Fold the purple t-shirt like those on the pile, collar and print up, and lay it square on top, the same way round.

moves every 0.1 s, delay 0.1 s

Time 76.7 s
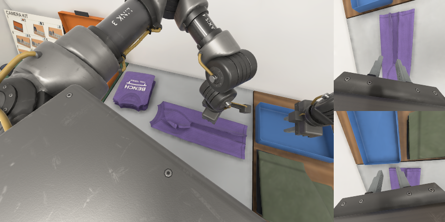C559 R617633315513597523486524404037e636541251 L552632323528593522452533419036e507537353

R492509511495483498500 L515512486496482496500
R492510510495483498500 L515512485497483496500
R491510510495483498500 L515512486497483496500e523505481
R491510509495483499500 L514512487497483496500e522501480
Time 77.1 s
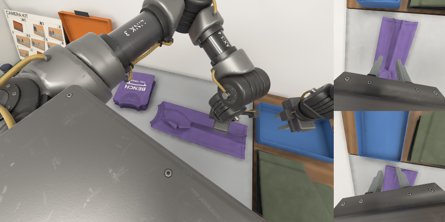C559 R614637319511598518510517402037e632542258 L558637317527593524476531408036e515542346

R492509510496482499500 L514512488496482495500e520504481
R492509509496482499500 L513512487496482495500e516509484
R493509508496483499500 L513511488496482495500
R493509508496483499500e487500514 L512511489497483495500
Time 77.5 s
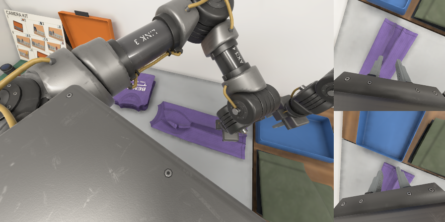C559 R611640322508599515534511407037e627543263 L564641312527593526502527404036e523544339

R493510507496483499500 L512512490497483495500
R493510507496483499500 L512512490496483495500
R493510507496483500500 L512511490496482495500
R493510506496482500500 L512511490497483495500
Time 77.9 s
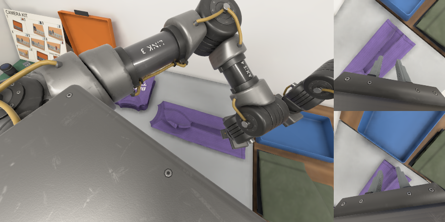C559 R608644325506599511555506417037e622544268 L569646308527592528527521406036e527550334

R494511505496482500500 L511511491497483495500
R494511505496482500500 L511511492497482494500
R495511505496483500500 L511511492496482494500
R494511505497483500500 L511511492496483494500
